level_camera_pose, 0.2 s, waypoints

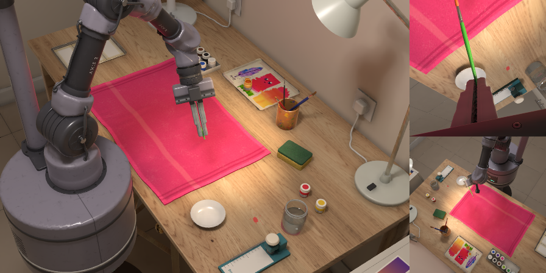R 17 1128 1172, 22 87 -45, 97 -15 18, 3. Camera 1321, 1 70 71, 100 -2 0
R504782543522587455597485518003

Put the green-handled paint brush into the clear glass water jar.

R515778535527580447596484524001
